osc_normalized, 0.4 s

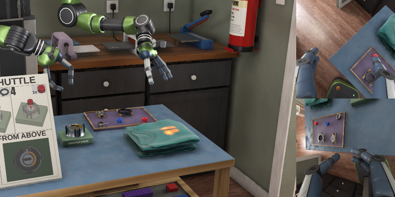R 392 -18 983, 42 28 -86, -20 -90 -38, 27, tips 0 -22 145, 12 21 147, -12 21 147. L 543 317 986, 53 12 -84, 36 -93 10, 126, tips 0 75 145, 12 -74 147, -12 -74 147. Base. Camera 1826 -893 1497, -70 63 -32, 66 75 3

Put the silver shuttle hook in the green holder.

[0.013, 0.029, -0.004, -0.011, 0.003, 0.000, 0.57, 0.000, 0.000, 0.000, 0.000, 0.000, 0.000, 0.000, 0.000, 0.000, 0.013, 0.027, -0.017, -0.011, 0.003, 0.000, -1.00, 0.000, 0.000, 0.000, 0.000, 0.000, 0.000, 0.000, 0.000, 0.000, 0.196, 0.499, -0.107]
